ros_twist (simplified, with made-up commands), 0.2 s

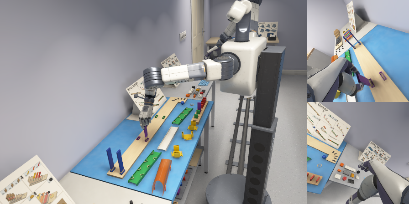R 409 -472 334, 0 0 -100, 100 0 0, 96, tips 15 -12 123, 21 106 124, 4 106 125, -13 107 122, -28 104 102. L 513 343 121, 0 -1 -100, 21 -98 1, 12, tips 15 -28 124, 15 -66 125, 6 -45 63, -10 -42 56, -22 -41 51. Base. Camera -291 1254 842, 56 -71 -42, -81 -58 -9

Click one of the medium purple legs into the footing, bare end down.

right_twist: {linear: {x: 0.000, y: 0.000, z: 0.000}, angular: {x: 0.00, y: 0.00, z: 0.00}}
right_gripper: {position: 0.096}
right_thumb: {thumb_x: 0.000, thumb_y: 0.000, thumb_z: 0.000}
right_index: {index_x: 0.000, index_y: 0.000, index_z: 0.000}
right_middle: {middle_x: 0.000, middle_y: 0.000, middle_z: 0.000}
right_ring: {ring_x: 0.000, ring_y: 0.000, ring_z: 0.000}
right_little: {little_x: 0.000, little_y: 0.000, little_z: 0.000}
left_twist: {linear: {x: -0.001, y: 0.005, z: -0.008}, angular: {x: 0.00, y: 0.00, z: 0.00}}
left_gripper: {position: 0.000}
left_thumb: {thumb_x: 0.000, thumb_y: 0.000, thumb_z: 0.000}
left_index: {index_x: 0.000, index_y: 0.000, index_z: 0.000}
left_middle: {middle_x: 0.000, middle_y: 0.000, middle_z: 0.000}
left_ring: {ring_x: 0.000, ring_y: 0.000, ring_z: 0.000}
left_little: {little_x: 0.000, little_y: 0.000, little_z: 0.000}
cmd_vel: {linear: {x: 0.000, y: 0.000}, angular: {z: 0.00}}
